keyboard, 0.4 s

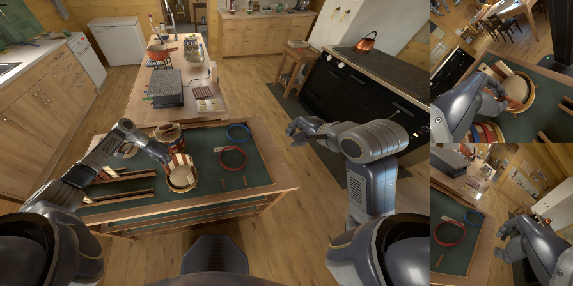R 270 383 321, 0 98 21, 1 -21 98, 23, tips 15 28 124, 24 66 125, 7 66 125, -10 40 66, -22 39 59. L -255 623 367, 3 100 -1, -98 3 21, 5, tips 15 -37 124, 24 -56 125, 6 -56 125, -10 -43 56, -22 -42 51. Base. Head 0 52. Camera 771, 0 78 62, 100 0 0

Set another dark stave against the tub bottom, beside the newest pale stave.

L> d4 f7 e1 j1 x5
